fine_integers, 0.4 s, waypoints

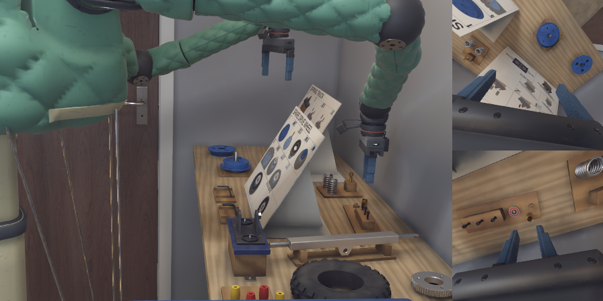R 863 -214 107, 0 0 -100, 59 81 -1, 32. L 860 215 341, 0 0 -100, 0 100 0, 110. Base. Camera -412 -1347 591, 55 80 -25, 83 -56 3
86260,-21356,10656,-9704,-29862,80,3200,86036,21532,34149,-18,-31394,-50,11000,0,0,0

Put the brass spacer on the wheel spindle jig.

86646,-20964,4047,-9717,-29875,-92,3200,85998,21521,34165,-19,-31396,-47,11000,6,7,2
